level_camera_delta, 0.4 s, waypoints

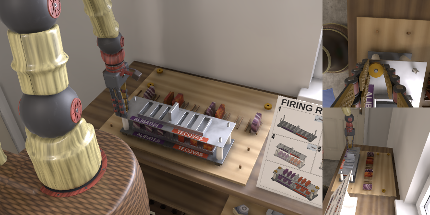R -203 828 1021, 0 100 0, 39 -1 92, 27. Base. Camera 956, -5 63 77, 100 8 0

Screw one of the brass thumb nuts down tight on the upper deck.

R498500501500500500513 B500500500
